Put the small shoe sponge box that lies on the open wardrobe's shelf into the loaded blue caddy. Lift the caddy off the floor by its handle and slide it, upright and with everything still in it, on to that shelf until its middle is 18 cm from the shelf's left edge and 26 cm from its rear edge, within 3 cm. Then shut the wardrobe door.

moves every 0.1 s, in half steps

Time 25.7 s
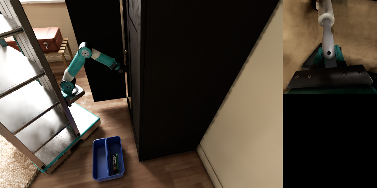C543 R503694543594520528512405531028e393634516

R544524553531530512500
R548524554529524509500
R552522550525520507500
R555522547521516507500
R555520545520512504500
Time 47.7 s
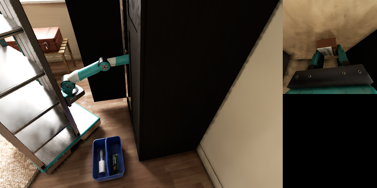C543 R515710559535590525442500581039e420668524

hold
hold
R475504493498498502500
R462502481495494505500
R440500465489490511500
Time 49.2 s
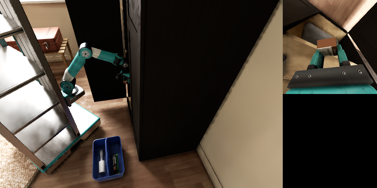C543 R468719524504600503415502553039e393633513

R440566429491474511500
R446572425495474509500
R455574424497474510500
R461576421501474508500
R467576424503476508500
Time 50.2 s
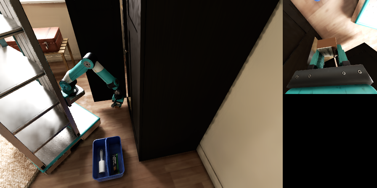C543 R449757483489599505402488513039e404643492

R482574417510484501500
R483574418512484499500
R483574418512484497500
R482574415513484495500
R483572420511484493500
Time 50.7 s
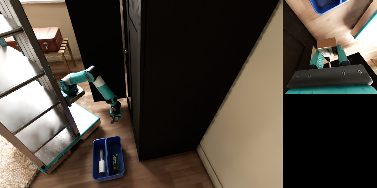C543 R444776461488598515401488497039e410658472

R483572418511486491500
R483572420511486489500
R481570419511484489500
R483566425509484489500
R487550442507488491500
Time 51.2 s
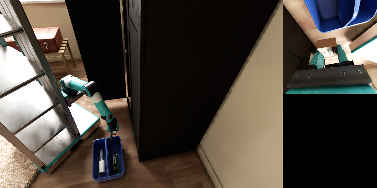C543 R440795440493597524402497482039e408677452

R490534463505494493500
R494516481
hold
R500500502498498500500
hold
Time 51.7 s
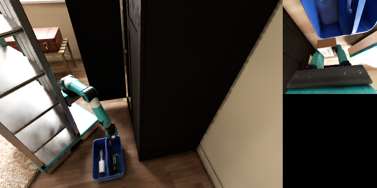C543 R439799435495597525402501479039e406682448

hold
R496512500
R496530500
R496556500
R496576500
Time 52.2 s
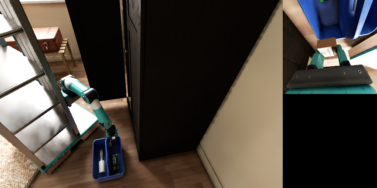C543 R439805435495597525402501478039e407687447

R494594499
R496602500500502500500
R498606502
R498600504
R498600504
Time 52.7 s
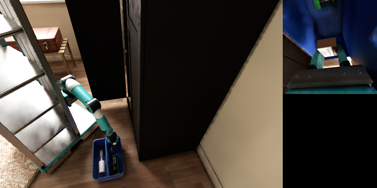C543 R438831435495596526402500479039e408713446

R498592504
R496578504
R496562504
R498546502500500500500
R498534502
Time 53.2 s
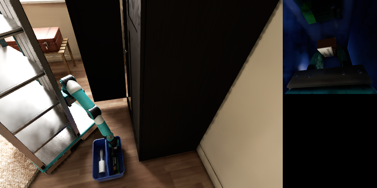C543 R438849435495596526402500479039e404736449

R496520502
R496510504500500500512
hold
R493502505
R494496503498500498500
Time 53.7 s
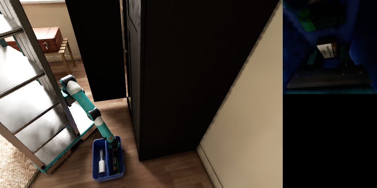C543 R438854435494596526402500479051e402742451

hold
hold
hold
R498482504
R498464504
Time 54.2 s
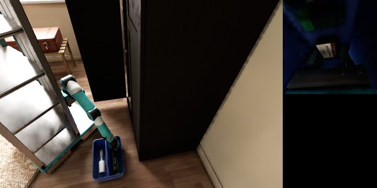C543 R438853435494596526402500479051e403740450

R500436502
R498412502
R500396498498500500500
R501392494496500500500
R502388484492500499500
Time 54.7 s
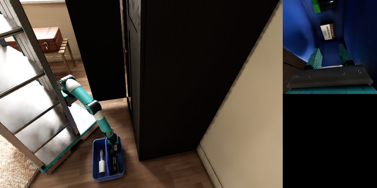C543 R439831434495597524402500479051e408713446

R503390476488500499500
R506394466484500496500
R507398459480498496500
R502402446474500495500
R495414437472500495500
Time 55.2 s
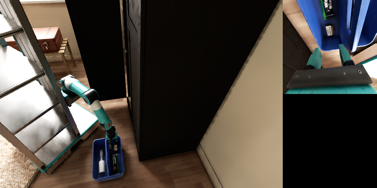C543 R440804424499600508402501479051e407685448

R483436421470500495500
R472458410468500494500
R463480407468500494500
R460492411470500495500
R466500430478500495500
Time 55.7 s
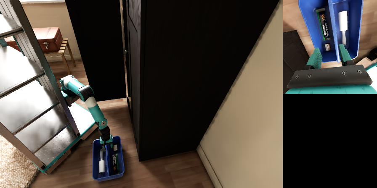C543 R434794404504599484402500479051e401677444

R479502457486500496500
R488502479
R495502493
R498502500498500500500
hold
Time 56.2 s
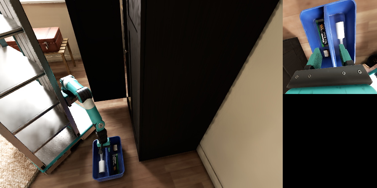C543 R430794395506597475402500479051e399678442

hold
R500510502
R500522502
R500540500
R500550500
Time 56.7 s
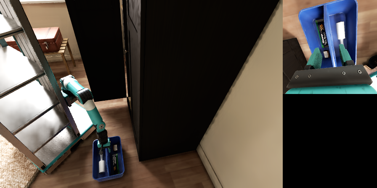C543 R431797395506597475402500479051e400681441

R498554502
R498544502
R498534502
R498522502
R500508500
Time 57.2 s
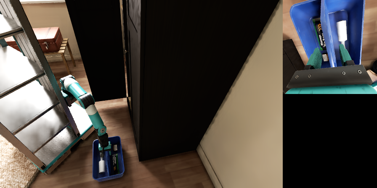C543 R431809395506597475402500479051e401691440

hold
hold
R498500502500500500460
R498500502500500500460
R498500502500500500461
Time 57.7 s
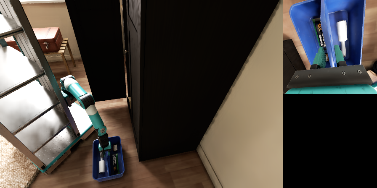C543 R431809395506597475402500479017e401691440

hold
hold
hold
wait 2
R498498502
R498492502e506520501
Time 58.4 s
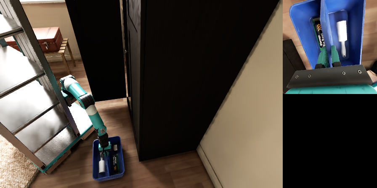C543 R431809395506597475402500479012e401691440

R498480502e506510499
R500468500e506498501
R502454498e504486500
R500442500e504474500
R498434502e504466500
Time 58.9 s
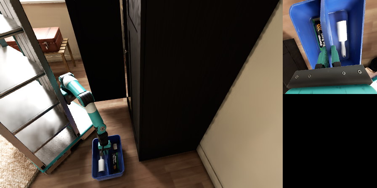C543 R431802395505597475402500479012e401683440

R498434502e504466500
R498446502e506478501
R500450502e506482501
R498456502e506488499
R498454502e506484499
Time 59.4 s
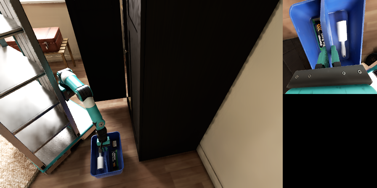C543 R431789395505597475402500479012e401670440

R498450502e506482499
R498448502e506480501
R498454502e506486501
R498458502e506490499
R498454502e506486499
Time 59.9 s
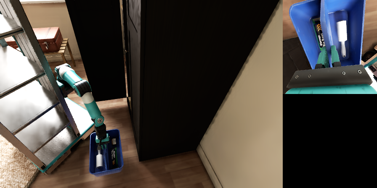C543 R431778395505597475402500479012e401659440

R498446502e506480499
R498446502e506480501
R498454502e506488501
R498464502e508498499
R498460504e508492499
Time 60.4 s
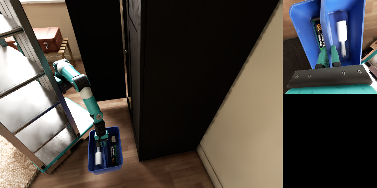C543 R431767395505597475402500479012e401648440

R498452504e508484501
R500448502e506482501
R498454502e506488501
R498456502e506492499
R498460502e508494499
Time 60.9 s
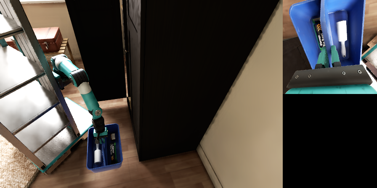C543 R431756395505597475402500479012e401638440

R498454502e508488499
R498448502e508484501
R498450504e506484501
R498460504e508494499
R498468504e508500499
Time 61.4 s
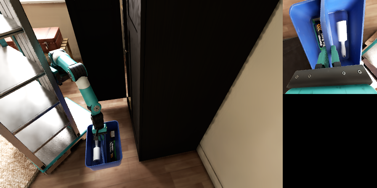C543 R431746395505597475402500479012e401627440

R498474502
hold
hold
hold
hold
hold
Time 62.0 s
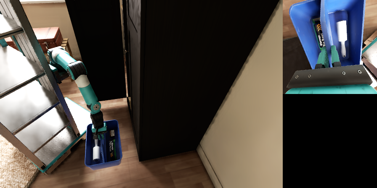C543 R431744395505597475402500479012e401624440

R495486511500502498500
R493478523500506498500
R491466545502510500500
R487456563502512500500
R484444583502516500500
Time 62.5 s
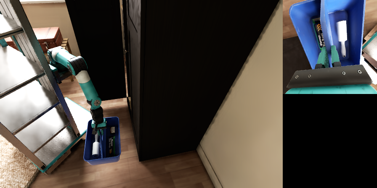C543 R429738403504597474401500485012e402617444

R481436592502520500500
R480434598502520500500
R481434596500520500500
R483436595502520500500
R483434597502520500500
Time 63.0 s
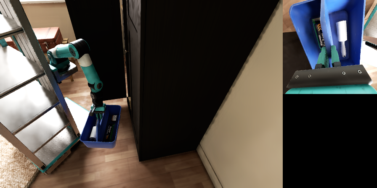C543 R425722427499597474400500505012e406597459

R483432595502520500500
R484430599500520500500
R486430599500520500500
R489434595500520500500
R491430598500520500500
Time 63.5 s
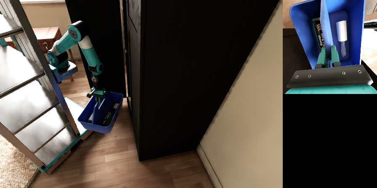C543 R422705452494597475403500525012e403581480

R493432596502520500500
R497430596502520500500
R501432597500520498500
R504432601500522498500
R508434600500522498500
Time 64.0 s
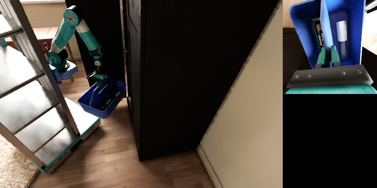C543 R421688476489597477410500544012e393567499

R515436598502522498500
R522436601500522498500
R528442602502524498500
R537448601500524498500
R547456600502526498500
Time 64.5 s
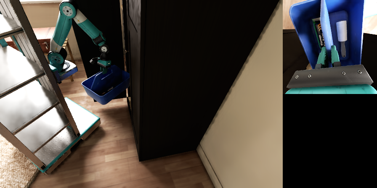C543 R427674501483597480422500563012e384562511

R555464599500526498500
R563476594502528498500
R572482591500528498500
R579490584500528498500
R585496580500528496500
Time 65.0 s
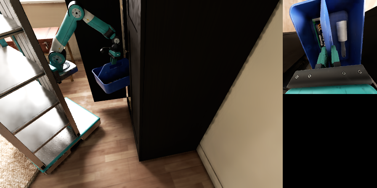C543 R445668524478596484442500581012e393569520

R588504573502528496500
R594508571500530498500
R595514566500530498500
R592516559500528496500
R585516552500526496500
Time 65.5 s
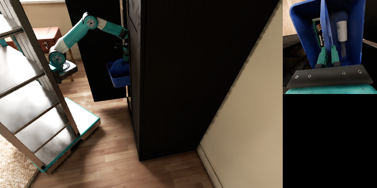C543 R468671542475596491466499594012e409587527

R570516542500522498500
R547512530502516498500
R528508515502508498500
R512500503500504498500
hold
